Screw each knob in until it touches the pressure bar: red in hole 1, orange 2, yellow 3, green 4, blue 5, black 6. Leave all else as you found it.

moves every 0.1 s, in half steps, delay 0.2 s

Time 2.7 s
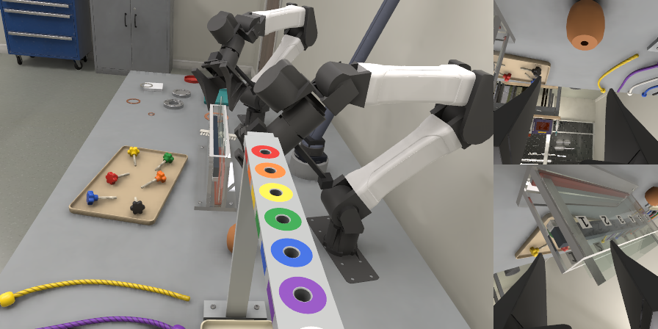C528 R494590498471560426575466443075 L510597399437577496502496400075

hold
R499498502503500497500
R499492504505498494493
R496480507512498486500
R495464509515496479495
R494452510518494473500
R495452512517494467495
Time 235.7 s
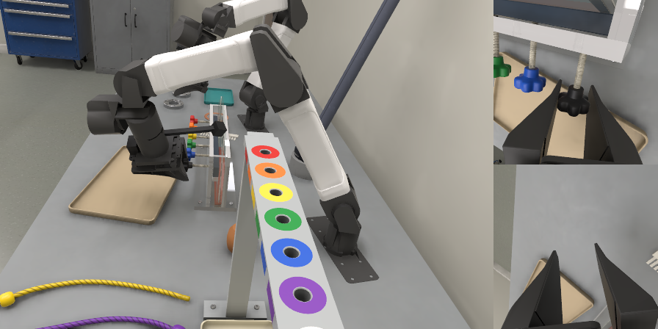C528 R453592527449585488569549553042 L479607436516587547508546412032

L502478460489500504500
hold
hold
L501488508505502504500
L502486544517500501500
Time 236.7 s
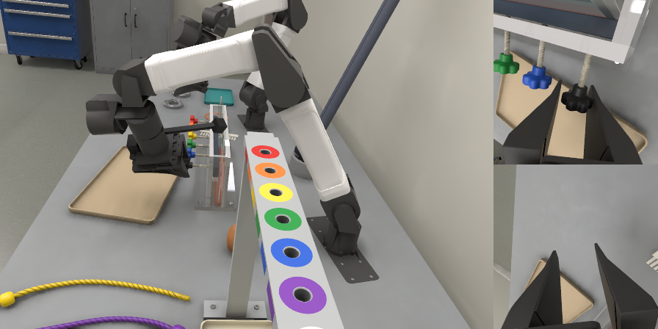C528 R453592527449585488569549553042 L479607438516584552510551414032

L497508463487502502500
L500486442483502501500
L501462438486502501500
L501454440
L501460459496498502500
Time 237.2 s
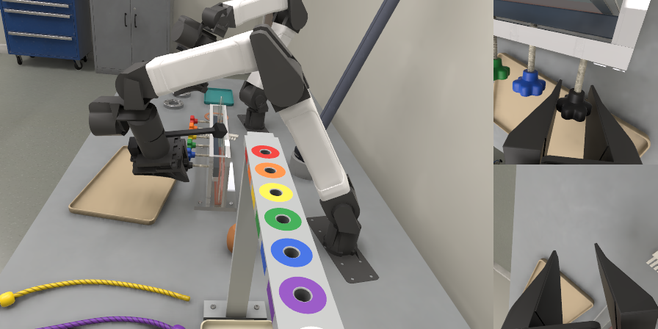C528 R453592527449585488569549553042 L480608436516587547508546412032

L501472496507496501500
L501482535517496499500
L499504554517498499500
L498524564517498499500
L500534558513500500500
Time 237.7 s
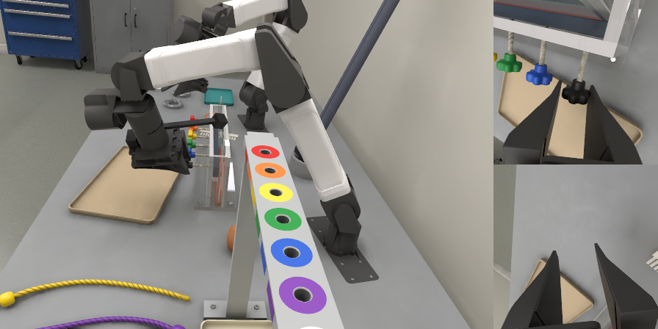C528 R453592527449585488569549553042 L480603436517585550510549414032

L501534543507502501500
L501522508497502500500
L499510470487502502500
L499490446483502501500
L502464442486502501500
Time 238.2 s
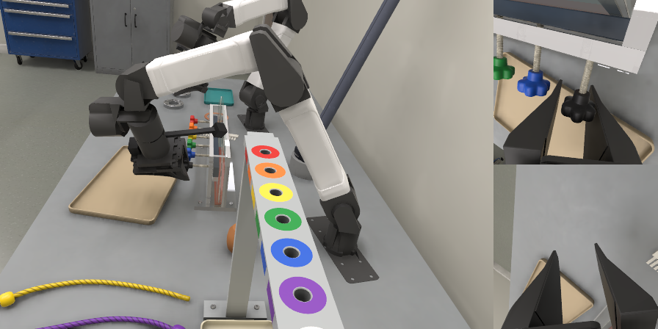C528 R453592527449585488569549553042 L479609438516586549509549413031

L503456444489500501500
L504460459496498502500
L503468500508496499500
L503478537517496499500
L501502554518498500500
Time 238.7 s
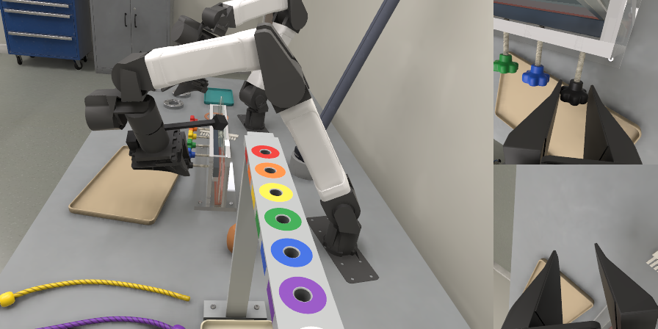C528 R453592527449585488569549553042 L480603434517586549510548413031

L499526560
L502534557513500500500
L502530541506502500500
L500518500496502502500
L499506465487502502500
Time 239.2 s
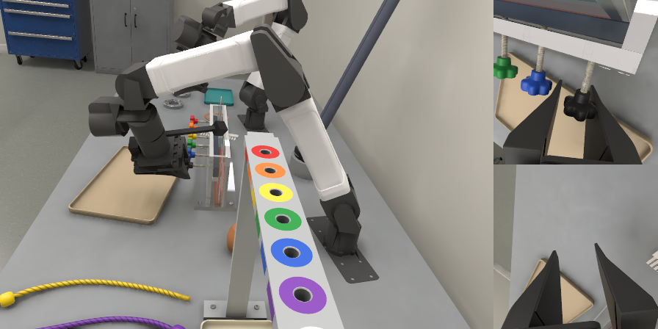C528 R453592527449585488569549553042 L480608439516584551510550414032

L501488443483502504500
L502464439485502503500
L504452440489500501500
L504454456494498500500
L504468498506498500500
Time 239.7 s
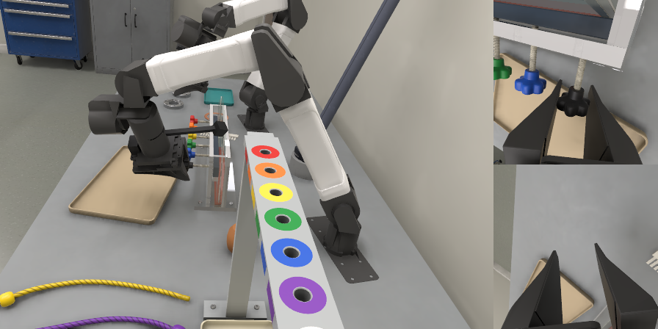C528 R453592527449585488569549553042 L480607435516587547508546412032

L504480535517498499500
L503502552518498500500
L501524561
L502532557513500500500
L503526534506502500500
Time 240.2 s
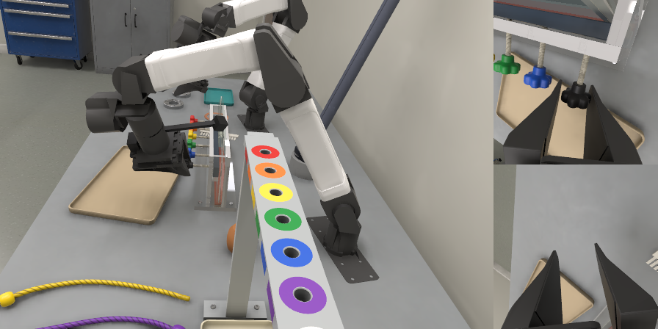C528 R453592527449585488569549553042 L480605437517584552511551414031

L503516500496502502500
L501508464486502504500
L504486443482502503500
L504462437483502501500
L505452441489500501500
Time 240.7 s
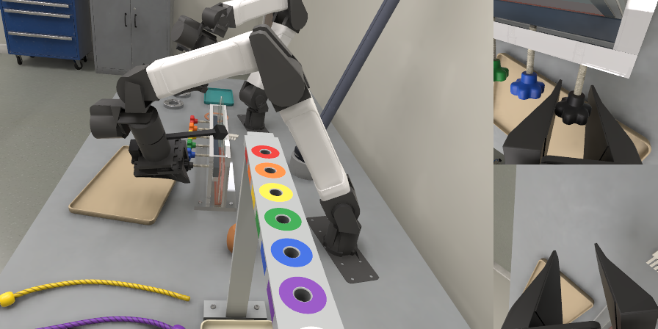C528 R453592527449585488569549553042 L480610437516586549509548413032

L505454457493500502500
L503466497506498500500
L500480537517498499500
L500504555520498498500
L499526562
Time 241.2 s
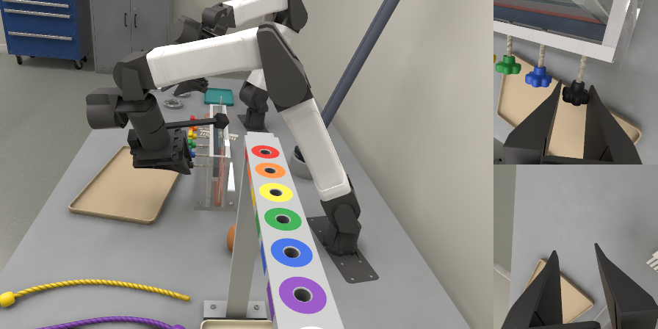C528 R453592527449585488569549553042 L480603436517585550510549413032

L501534561514500499500
L501532545508502499500
L499522504497502500500
L498510469489502501500
L499490446486502501500
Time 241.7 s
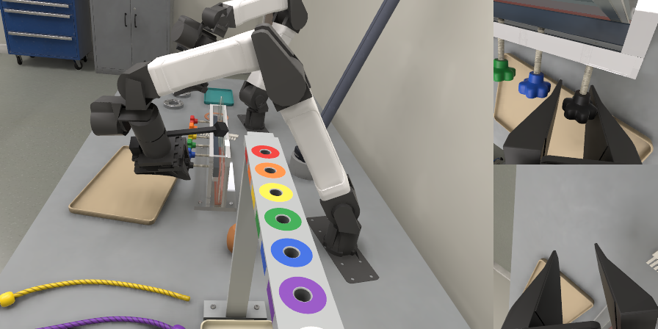C528 R453592527449585488569549553042 L480608439516585550509550414031

L500466442486502501500
L503458444490498499500
L501462456494498500500
L502476460
hold
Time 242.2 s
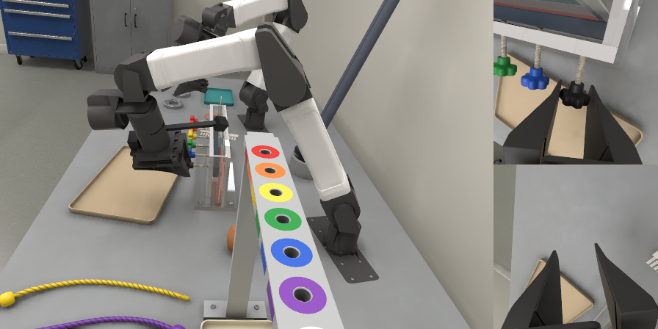C528 R453592527449585488569549553042 L480604435516586548509547412032

L500494469
hold
hold
L499492510504500501500
L499492544517498499500
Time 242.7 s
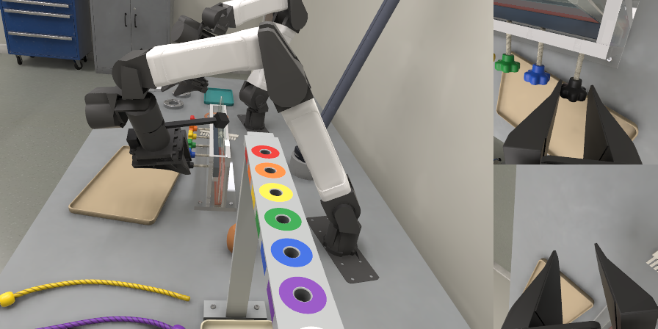C528 R453592527449585488569549553042 L480602434516586548510547412031

L501514561520498498500
L501536564
L503540561511502499500
L503532542507502498500
L500522500497502500500
